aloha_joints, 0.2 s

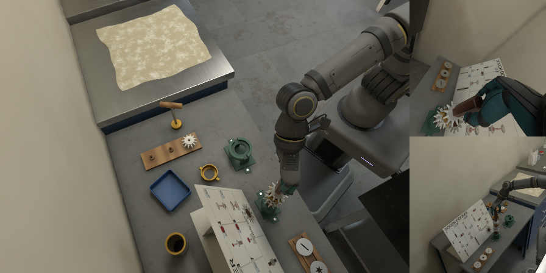R joints 13 8 -3 105 39 52 -77, 484 -22 264, -1 -1 -100, 76 65 -1, 22, tips 13 16 105, 12 63 106, 6 36 62. Torso joints 568. Camera 741 7 888, -29 -37 -88, -72 70 -5
[0.233, 0.136, -0.044, 1.837, 0.685, 0.914, -1.348, 0.27, 0.013, 0.016, 0.105, 0.012, 0.063, 0.106, 0.006, 0.036, 0.062, 0.568]

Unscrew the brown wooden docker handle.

[0.142, -0.015, -0.019, 2.012, 0.372, 0.565, -0.597, 0.27, 0.013, 0.015, 0.105, 0.012, 0.064, 0.106, 0.006, 0.036, 0.063, 0.568]
